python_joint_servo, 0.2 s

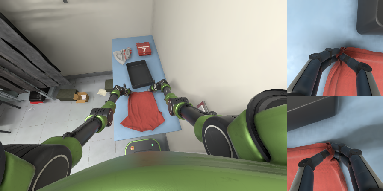R joints 4 28 33 -128 57 -125, 646 -184 854, 31 0 -95, -6 -100 -2, 0, tips 0 -15 143, 12 -2 144, -12 -3 145. L joints -8 28 33 53 -47 63, 643 79 854, 31 0 -95, 8 -100 2, 0, tips 0 15 143, 12 3 143, -12 2 145. Torso joints 836. Base. Head -8 62. Camera 99 -10 1823, 46 -7 -88, -14 -99 0
right.servo_j([0.069, 0.491, 0.574, -2.232, 0.989, -2.186])
right.gripper.move(0.000)
right.move_thumb(0.000, -0.015, 0.143)
right.move_index(0.012, -0.002, 0.144)
right.move_middle(-0.012, -0.003, 0.145)
left.servo_j([-0.146, 0.488, 0.578, 0.932, -0.825, 1.108])
left.gripper.move(0.000)
left.move_thumb(0.000, 0.015, 0.143)
left.move_index(0.012, 0.003, 0.143)
left.move_middle(-0.012, 0.002, 0.145)
torso.move(0.836)
base.move(0.000, 0.000, 0.000)
head.move(-0.142, 1.083)

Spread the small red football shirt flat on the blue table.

right.servo_j([0.072, 0.591, 0.356, -2.179, 0.938, -2.316])
right.move_thumb(0.000, 0.009, 0.131)
right.move_index(0.012, -0.018, 0.134)
right.move_middle(-0.012, -0.021, 0.134)
left.servo_j([-0.143, 0.575, 0.386, 1.001, -0.783, 0.973])
left.move_thumb(0.000, -0.010, 0.130)
left.move_index(0.012, 0.019, 0.133)
left.move_middle(-0.012, 0.021, 0.132)
